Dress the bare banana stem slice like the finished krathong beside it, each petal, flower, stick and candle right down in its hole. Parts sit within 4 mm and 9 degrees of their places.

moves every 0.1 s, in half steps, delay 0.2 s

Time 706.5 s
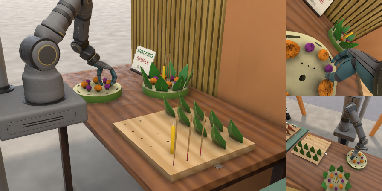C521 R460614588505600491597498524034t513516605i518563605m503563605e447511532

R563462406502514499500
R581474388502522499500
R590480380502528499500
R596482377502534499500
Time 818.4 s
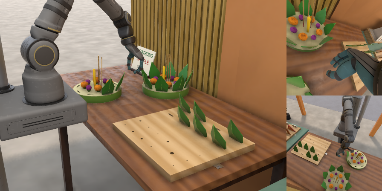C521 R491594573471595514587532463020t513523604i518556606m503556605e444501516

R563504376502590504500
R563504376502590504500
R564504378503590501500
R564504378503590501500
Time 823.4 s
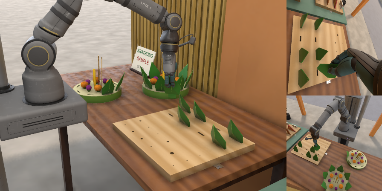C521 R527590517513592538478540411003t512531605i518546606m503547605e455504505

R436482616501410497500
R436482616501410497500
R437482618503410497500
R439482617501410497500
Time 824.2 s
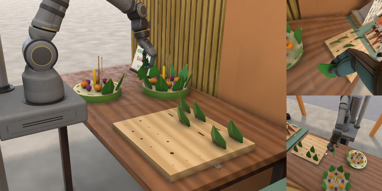C521 R504584558476592530571538441003t512531605i518546606m503547605e442498510

R437482618504410498500
R435484619506410500500
R433488619506410500500
R431502620504412500500
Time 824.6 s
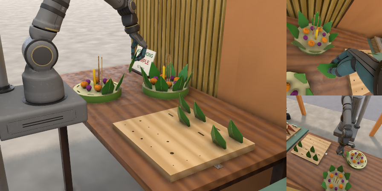C521 R492581578464592515592537487003t512531605i518546606m503547605e442499513

R430518623504418500500
R438542611504434500500
R450564588504452500500
R468576557503472501500
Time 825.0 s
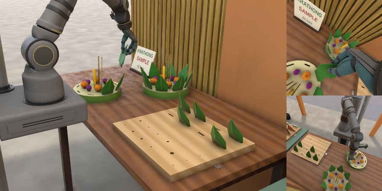C521 R480580599462592496585537537003t512531605i518546606m503547605e447504520

R483572531503486501500
R492560512502494499500
R497544503
R499530498500500500500
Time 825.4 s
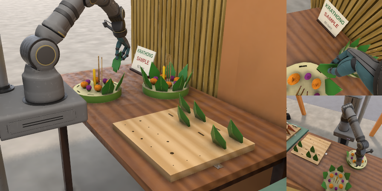C521 R473592612463592489574537556003t512531605i518546606m503547605e452512529

hold
hold
hold
hold
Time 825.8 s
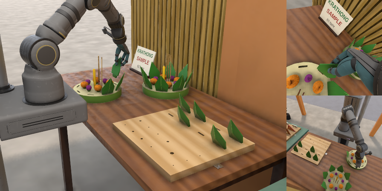C521 R472599612463592489574537557003t512531605i518546606m503547605e453514531

hold
hold
R504498498
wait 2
R501498497
hold
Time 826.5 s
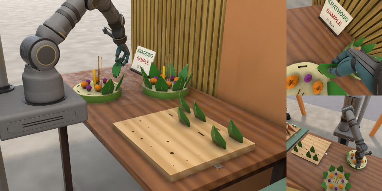C521 R473599612463592489574537557003t512531605i518546606m503547605e453514531

hold
R502516499499504503500e510510502
R502530499499506503500e512516508
R502538499
R500530500
R499522498
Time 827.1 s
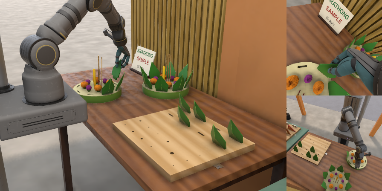C521 R473601612462592489575538555003t512531605i518546606m503547605e454515531

R501518497
R503512497
R504510494
R501506497495500498500
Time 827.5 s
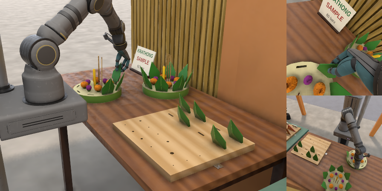C521 R473606612462592489575538554003t512531605i518546606m503547605e455517533

R499508503491500493500
R496504506
hold
hold
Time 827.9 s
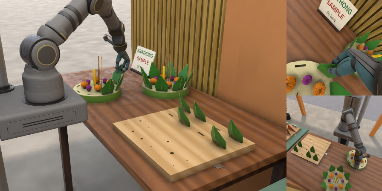C521 R473608612464592486576538553003t512531605i518546606m503547605e454518534

hold
R499506503494502496500
R496512506488502492500
R494516507m500498500
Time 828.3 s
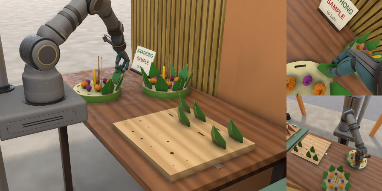C521 R473608612464592485576538553003t512531605i518546606m503547605e454518535

R497514503492500497500
R500508500
hold
R502500499
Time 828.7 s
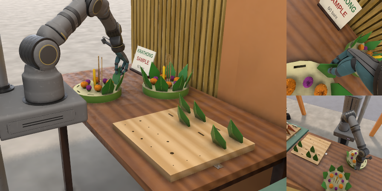C521 R472610613467592480578538550003t512531605i518546606m503547606e452521539

hold
hold
Rt501505499i500496499m500499500
Rt500499500i500499500m500499500
Ri500501500m500501500
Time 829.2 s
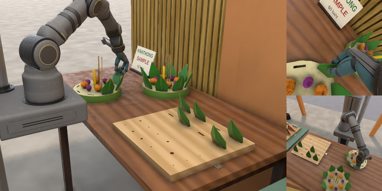C521 R472611613467592480578538550003t512531605i518546606m503547606e452521539

Rt500498500i500502500m500502500
Rt500499500i500503500m500503500
Rt500498500i500503500m500504500
Rt500493499i500509499m500508499
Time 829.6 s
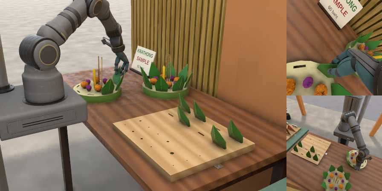C521 R472611613467592480578538550006t512529605i518547606m503548606e452521539

Rt500494499i500507499m500506499
hold
Rt501499500
R504492500
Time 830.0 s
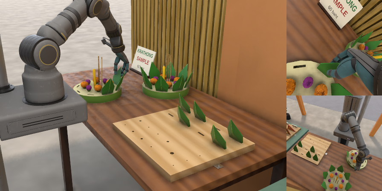C521 R472611613467592480578538550015t512525605i518552606m503553605e452521539

R508478503
R516456506m501500500
R523434512
R531426502500502500500
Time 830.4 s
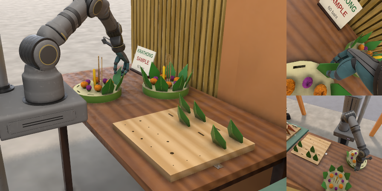C521 R473610614467592480578538550020t513523604i518556605m503556605e452521539

R538434482500506500500
R547452446500522500500
R556470411500542500500
R557486389500564500500
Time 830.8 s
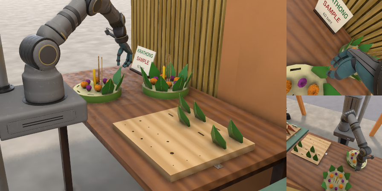C521 R476600615467592480578538549020t513523604i518556605m504556605e452519537

R554494382500580500500
R550500386499588503500
R549502388499592503500e487470460
R547502391499594503500e492476464
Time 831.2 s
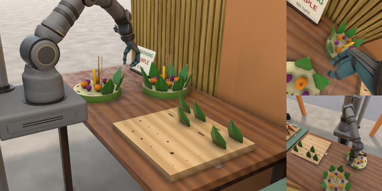C521 R486595598463592492590538521020t513523604i518556605m504556605e451510528

R546502392498594501500
R544502393498592501500
R544502393498592501500
R544502393498592501500
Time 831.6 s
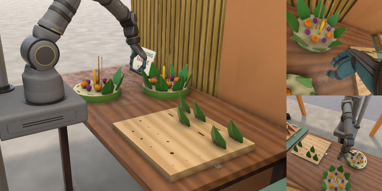C521 R494595579463592514587539470020t513523604i518556605m504556605e448505521

R543502395500592500500
R543502395500592500500
R543502395500592500500
R543502395501594502500
